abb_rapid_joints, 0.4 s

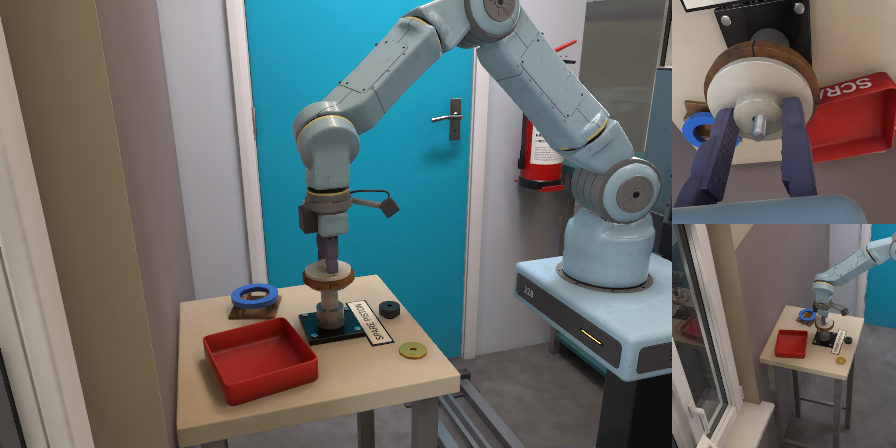R joints 7 37 20 93 -32 62 -3, 604 55 119, 0 0 -100, -8 100 0, 33. Torso joints 512. Camera 774 805 442, -22 -92 -32, -97 25 -4
MoveAbsJ [7.5,37.0,20.0,92.6,-31.6,62.0,-3.4], vmax, fine, tool0;
g_MoveTo 32.6;
Set_torso [511.9];

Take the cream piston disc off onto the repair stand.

MoveAbsJ [8.4,34.1,20.4,90.2,-31.9,67.9,-7.3], vmax, fine, tool0;
g_MoveTo 24.6;
